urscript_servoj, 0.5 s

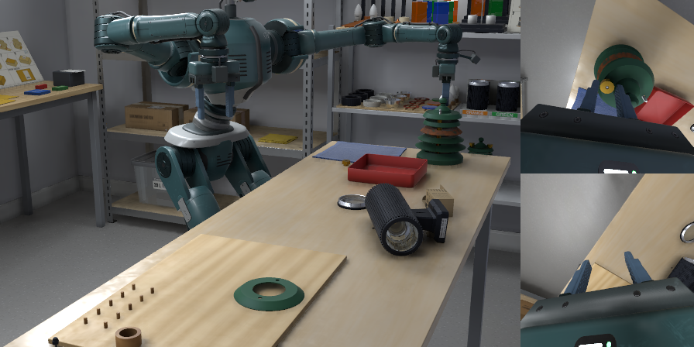R joints 134 67 -125 92 -74 95 -140, 442 -418 1004, 0 0 -100, 32 95 0, 60. L joints 103 61 -102 70 96 -92 -140, 514 468 932, 1 0 -100, 53 -85 1, 30. Torso joints 317. Base. Camera 1707 -1483 1311, -70 67 -27, 69 72 -1
servoj([2.3305, 1.1681, -2.1762, 1.6124, -1.2932, 1.6647, -2.4491]) # right
rq_move(115) # right
servoj([1.8064, 1.0673, -1.7803, 1.2185, 1.6803, -1.6006, -2.4385]) # left
rq_move(186) # left
set_torso([0.317])
set_base([0.000, 0.000, 0.0000])

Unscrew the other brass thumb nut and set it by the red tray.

servoj([1.8042, 1.0676, -1.7852, 1.2154, 1.6846, -1.5924, -2.8541]) # left
set_base([0.000, 0.000, -0.0001])
